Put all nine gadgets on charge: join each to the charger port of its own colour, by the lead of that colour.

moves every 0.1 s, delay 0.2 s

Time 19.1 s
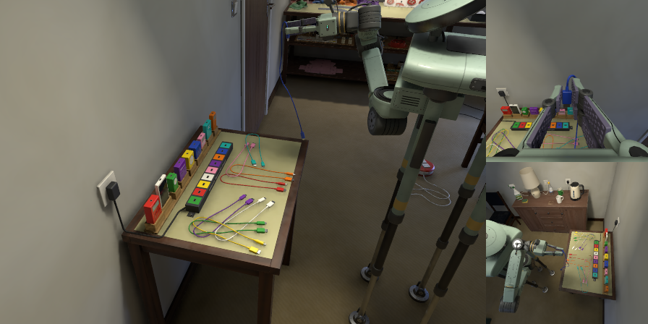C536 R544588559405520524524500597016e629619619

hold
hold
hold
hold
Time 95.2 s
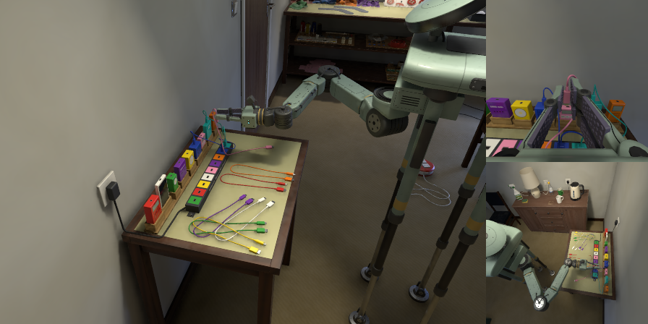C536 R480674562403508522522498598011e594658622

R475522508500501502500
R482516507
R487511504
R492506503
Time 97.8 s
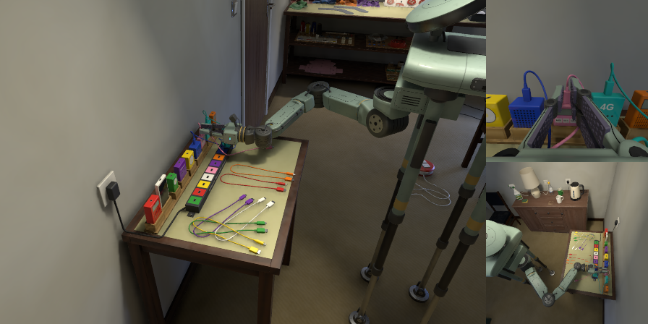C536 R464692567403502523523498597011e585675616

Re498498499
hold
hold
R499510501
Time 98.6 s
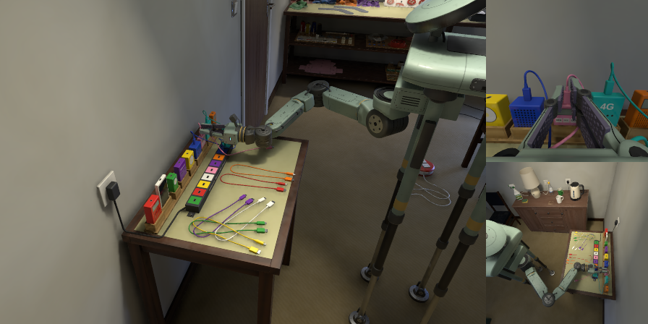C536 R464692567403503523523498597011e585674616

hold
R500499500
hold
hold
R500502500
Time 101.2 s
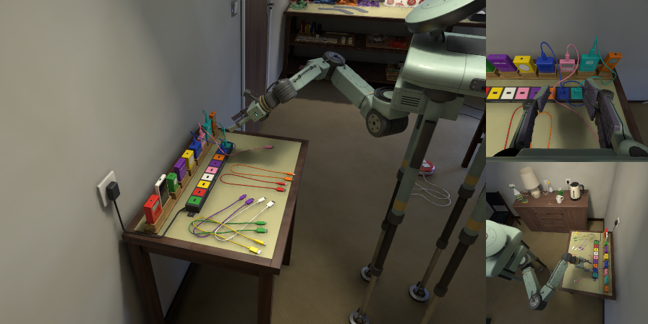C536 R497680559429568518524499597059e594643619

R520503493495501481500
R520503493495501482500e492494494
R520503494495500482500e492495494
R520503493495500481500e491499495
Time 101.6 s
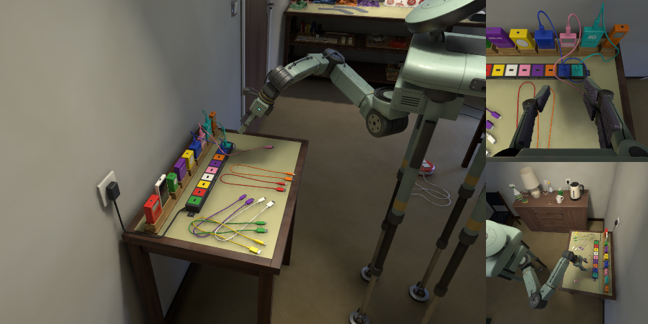C536 R506680556451586513524500597059e592640617

R521504493495501482500e490500494
R522505493495501482500e491502495
R521507493495500482500e491504496
R519511494495500483500e491507497
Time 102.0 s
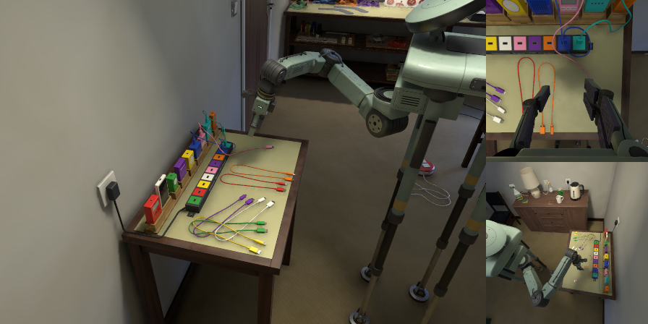C536 R515681553477597506525500597059e589639615

R516514495496501487500e494508499
R513516496498501492500
R509514497499500496500
R506512498
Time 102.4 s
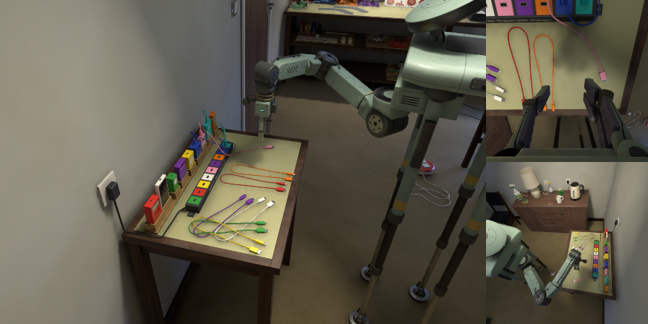C536 R524686551501600500525500597059e585641614

R502507500
hold
R500500500
hold
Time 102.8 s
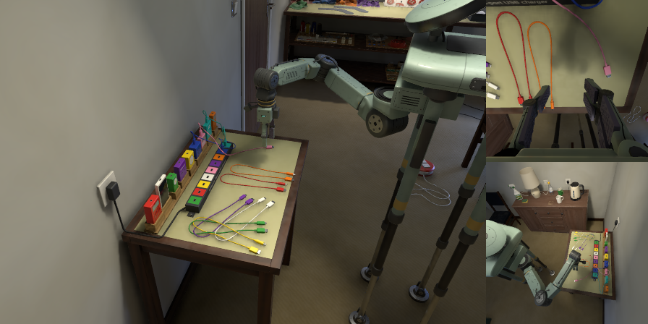C536 R527691550504600499525500597060e585644615

R500500502500499500484
R498502513500496500500
R497504525500491500500
R496506534500486500500e514508510
R495508540500483500500e517507511
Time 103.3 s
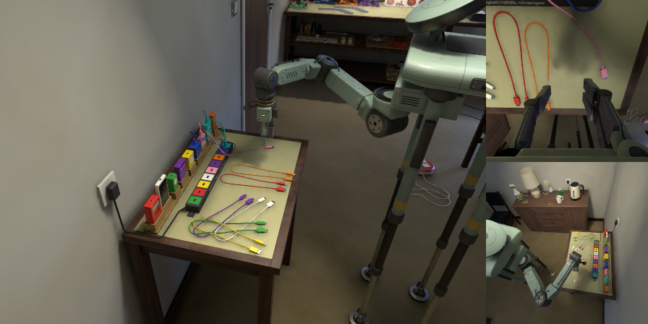C536 R526691554504600499521500598053e586645615

R496510539500483500500
R497514537501484501500
R500519529501488501500
R504521518501492500500
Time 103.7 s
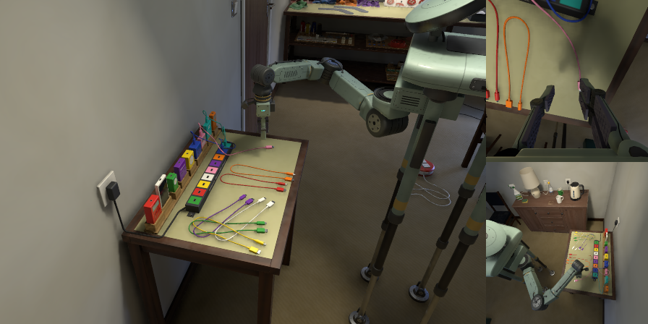C536 R524695570505600500496501600043e593649620

R505518509
R504512503
R502507500500500500500e502501501
R501502500e501497500
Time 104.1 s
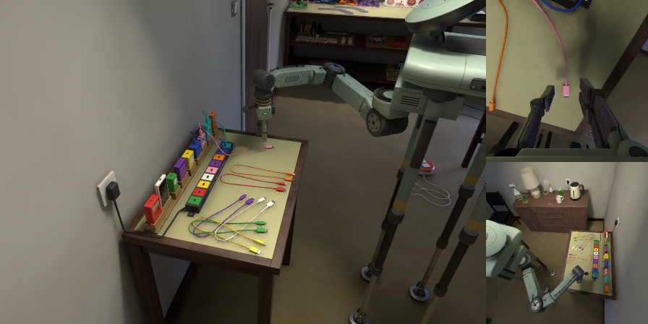C536 R525703577504600501486500599043e598656624

hold
hold
R503510500500500500483
R506520500
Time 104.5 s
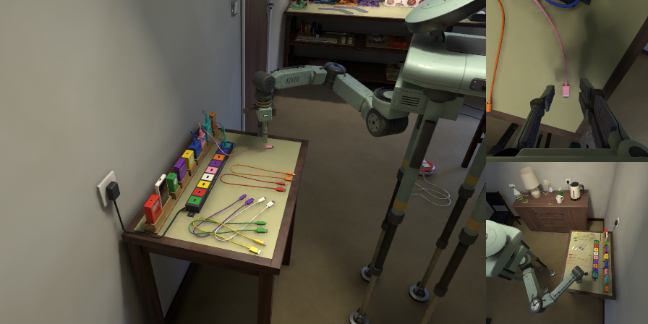C536 R526704577504600501486500599043e599656624

R505523500
R503521500
R501515500
R501510500
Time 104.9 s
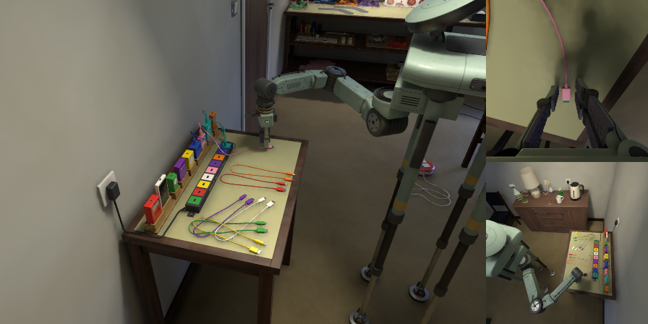C536 R527712577504600501486500599026e600660625

R500505500
R500503500500501500473
Re500498500
hold
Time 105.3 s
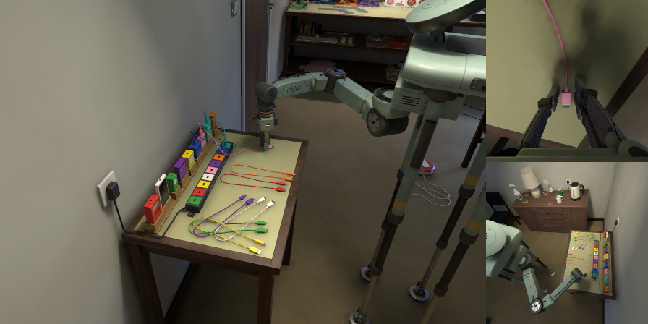C536 R528716577504600501486500599026e601662625

hold
hold
hold
hold
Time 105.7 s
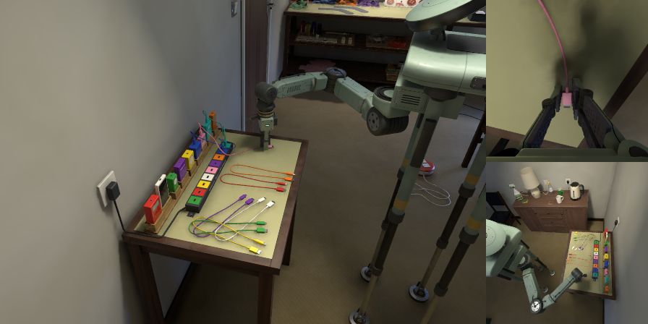C536 R528716578504600501487499599016e601662625

hold
R500491498499500502500
R499479496500500505500
R495471492501502511500
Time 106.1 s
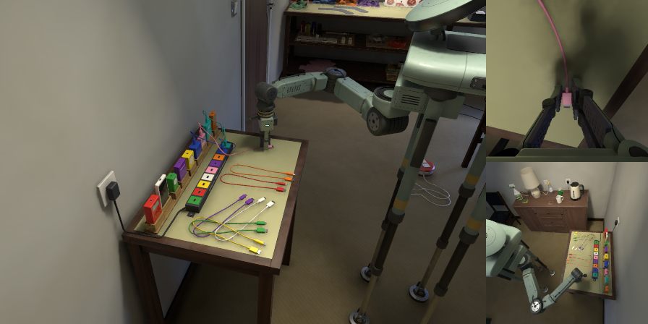C536 R528715577504600501487500599016e601662625

R491470486501503515500e508488502
R487477479501503517500e503491500
R484483473501503518500e498496499
R483488472501503518500e493498497
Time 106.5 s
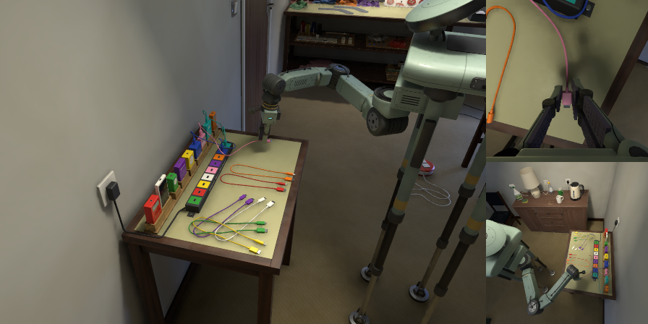C536 R525703573485599502490496599016e603658626

R483490472501503518500e492499497
R484491473500503518500e491500496
R484492473500503518500
R485492474501503518500
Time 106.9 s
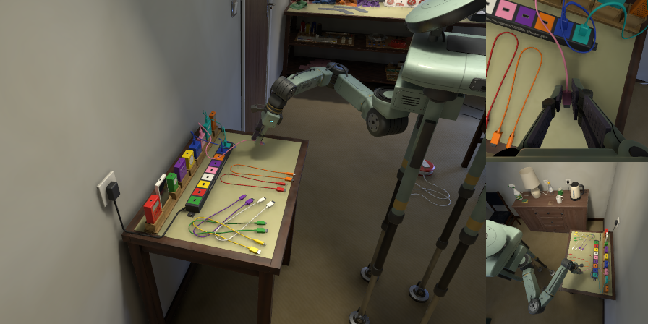C536 R518698560459591505497493600016e601656625

R485492475501503518500
R485492474501503518500
R485492474502504518500
R485492475502504518500
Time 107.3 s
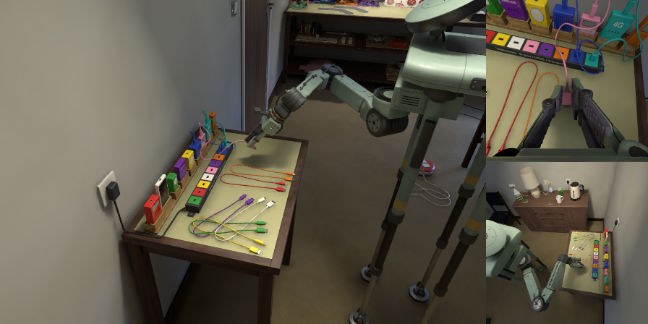C536 R511695549437577508504492600016e595656622

R485491474501503518500
R485491474501503518500
R484491474501503518500
R483491474502503518500
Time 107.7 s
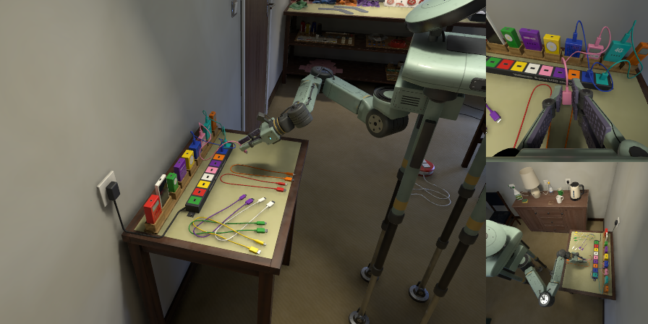C536 R504691537419557513511493599016e584657616

R482493474502503518500
R477499479501504518500
R473506486501504518500
R472514494501503518500
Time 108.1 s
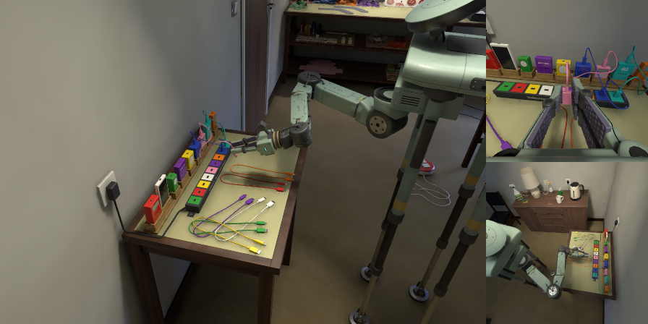C536 R497688526407533518518495598016e570659605

R473519502501502516500
R476520506501501512500
R479519506501501507500
R484514506501501503500
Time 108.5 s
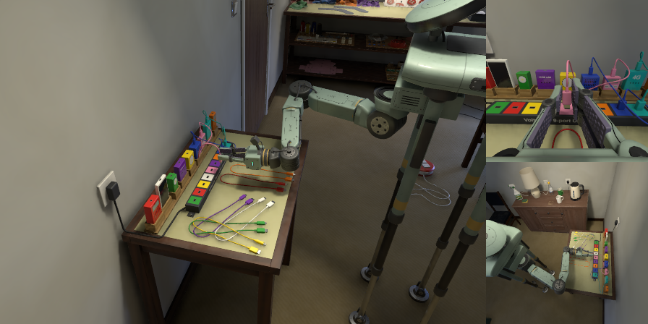C536 R485694524403508523523500597016e562665596

R488510505
R493506503
R496504501
R497503501
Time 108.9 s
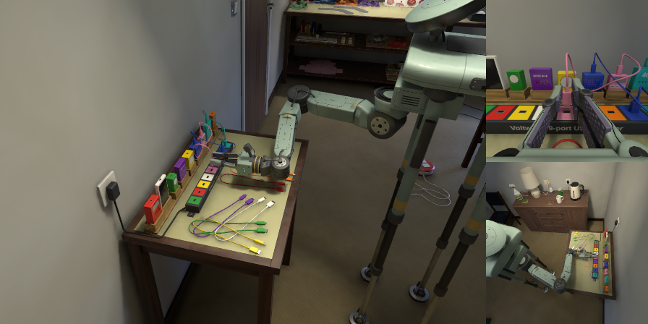C536 R478699526403503524524500597016e561670594

hold
R499501500
hold
hold
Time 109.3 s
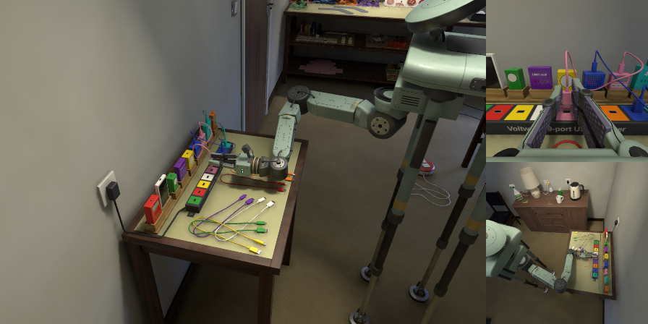C536 R477700526403503524524500597016e561671593

hold
R501503500
R501506500
R500506500
R499506500
R500506500
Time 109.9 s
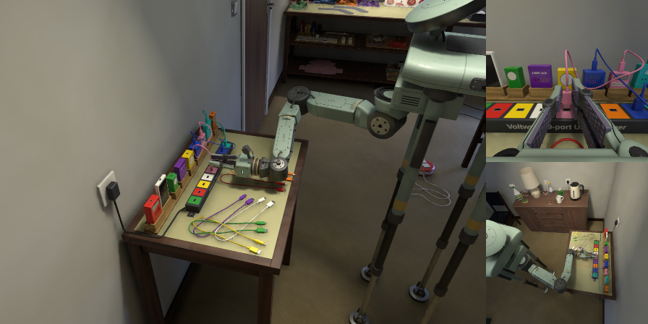C536 R477702526403503524524500597016e561671593

R500505500
R500507500e499500499
R500508500
hold
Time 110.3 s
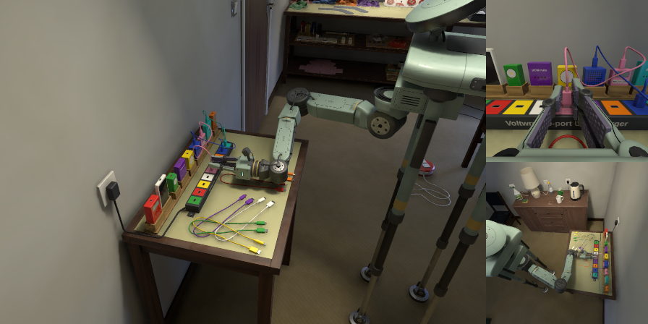C536 R477704526403503524524500597016e561673593

hold
R499506500
hold
R499506500
R499509500
R499512500
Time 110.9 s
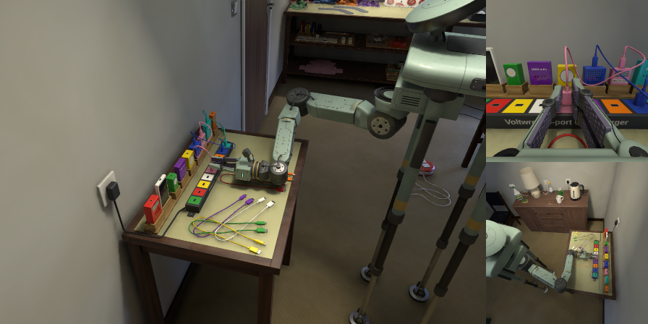C536 R477704526403502524524500597016e560673592

R499514500
R499514500
hold
hold
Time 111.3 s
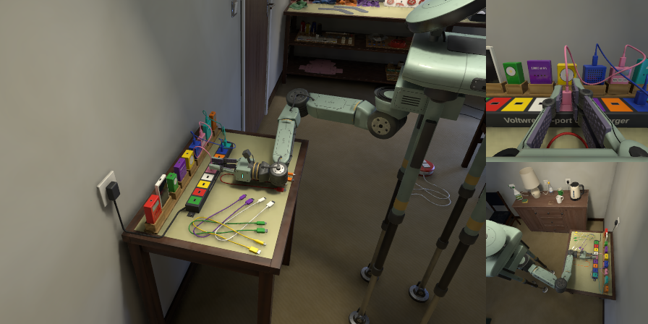C536 R477705526403501524524500597016e560673592

R500509500
R500505500
R500502500
R500499500
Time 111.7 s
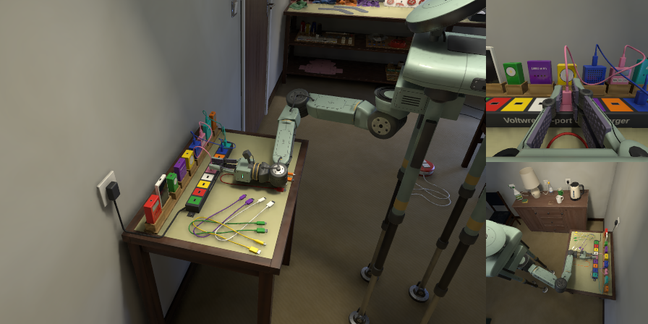C536 R477705526403500524524500597016e560674592

hold
R501499500
hold
hold
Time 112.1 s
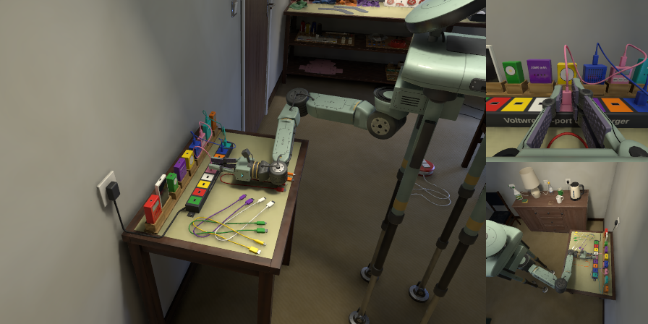C536 R477705526403503524524500597016e560673592

R501500500
R501501500500500500510
R501501500500500499509
hold
hold
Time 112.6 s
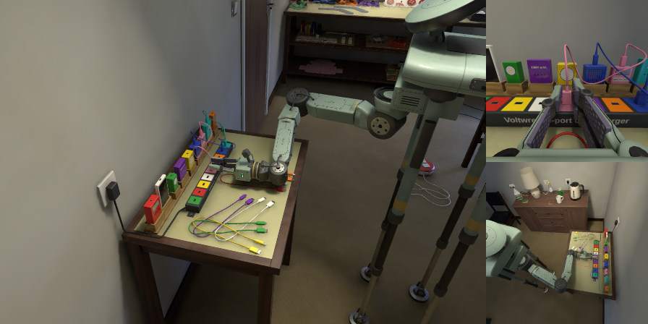C536 R477705526403503524524500597019e560673592

R502499500
R511493497
R521487494500500500519
R527480493499500496500
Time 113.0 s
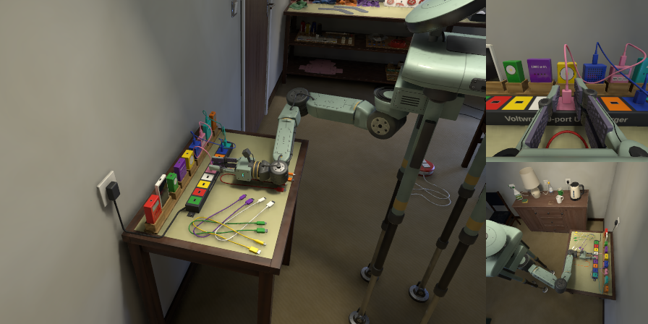C536 R478705526403504524524500597025e561673593

R527475493498500492500
R524477494497500487500
R521483494496500483500
R521487494495500482500e503490505
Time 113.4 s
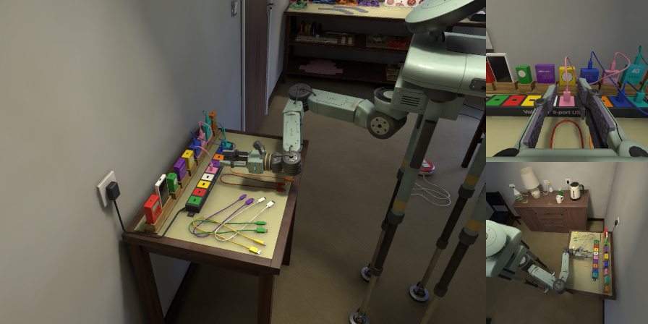C536 R490696523404513523523499597040e562669595

R521490494495500482500
R521492495495500481500
R521495497495500481500
R522498498495499481500
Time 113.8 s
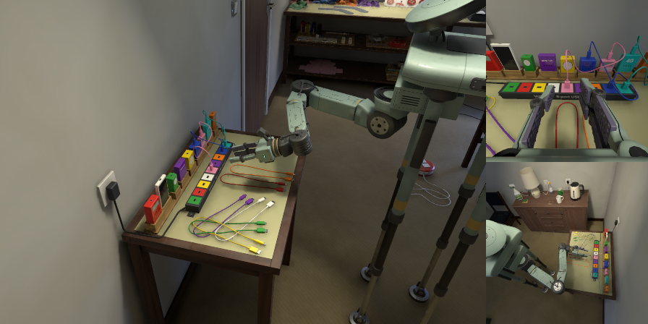C536 R499690520411540521523499597044e563665597

R522500500496499481500e504482503
R522502501496500481500e507466507
R522503502496500482500e510464507
R522504503495500481500e510475506
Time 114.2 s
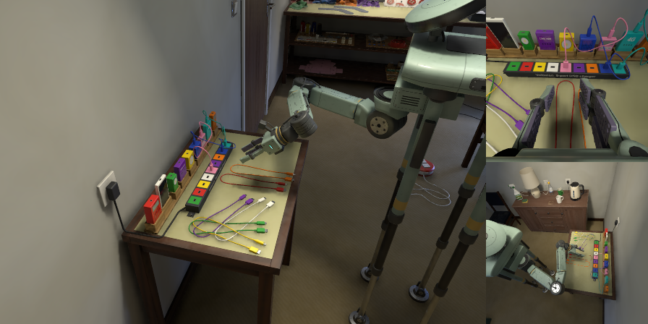C536 R509690520426565517521499598044e564662598

R522505503495500481500e507491505
R522505503495500481500e506498506
R522506504495500481500e509489506
R522505504496500481500e507493506
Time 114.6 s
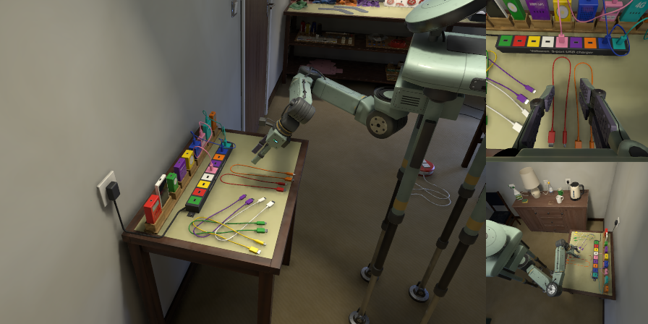C536 R519691522447584512521499598044e568651601

R522504503496500481500e504503506
R524506503495499481500e504504504
R524508504495499482500e508496506
R523510503496500482500e505498504
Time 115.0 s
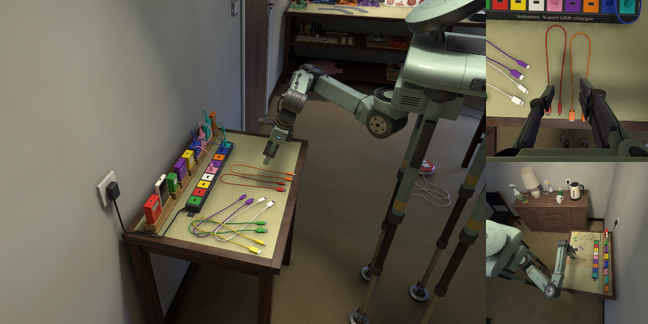C536 R529694523473596506521500598044e571650604

R521512502496500483500e502507503
R518516501497500487500
R514517501498500491500
R510515500
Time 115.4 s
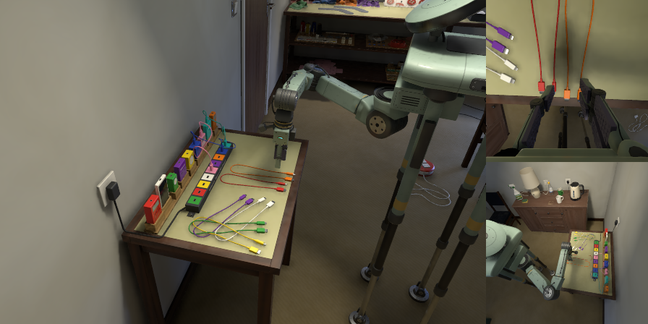C536 R538698525499600500520500598044e573651606

R506512499
hold
R501502500
R500500500
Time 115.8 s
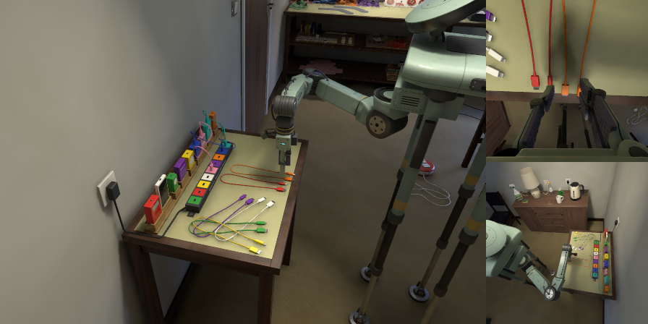C536 R542704525504600499520500598044e574656608

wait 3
R503510498500503500479
R505520496500506500500
R505523497500506500500e501508502
R503521498500504500500e501506502
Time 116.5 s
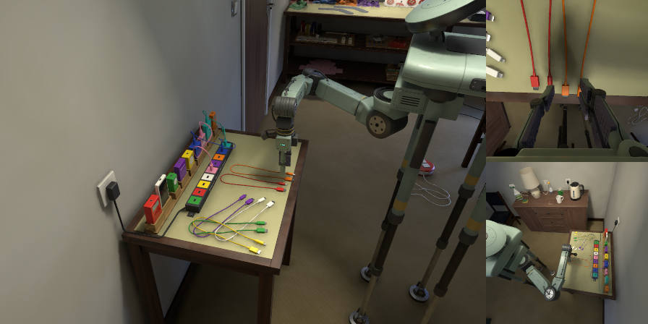C536 R543706524504600499522500598044e573657608

R501516500
R500510500
R500505500
R500503500500500500477
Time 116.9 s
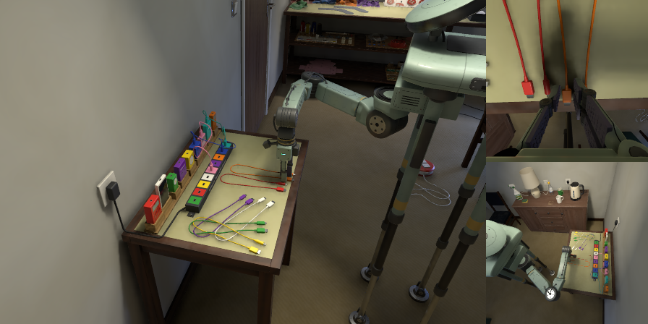C536 R544715523504600499528500596023e573660608

hold
hold
hold
hold
